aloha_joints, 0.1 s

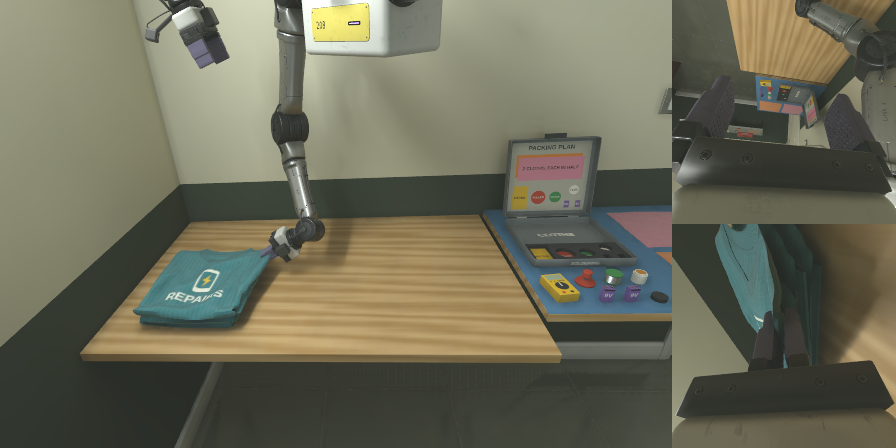R joints 5 14 -80 50 -43 -79 55, 247 -230 848, 65 -57 -50, -38 33 -87, 6. L joints 94 -15 -91 85 112 -99 60, 321 -181 1438, -25 23 -94, -66 -75 0, 94. Torso joints 723. Base. Camera 687 778 1497, -52 -72 -46, -79 60 -6
[1.647, -0.266, -1.586, 1.485, 1.946, -1.725, 1.045, 1.00, 0.079, 0.240, -1.402, 0.866, -0.752, -1.378, 0.963, 0.07, 0.723, 0.000, 0.000, 0.000]

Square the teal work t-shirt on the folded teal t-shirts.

[1.647, -0.267, -1.585, 1.484, 1.946, -1.725, 1.044, 1.00, 0.085, 0.256, -1.397, 0.883, -0.748, -1.373, 0.955, 0.00, 0.723, 0.000, 0.000, 0.000]
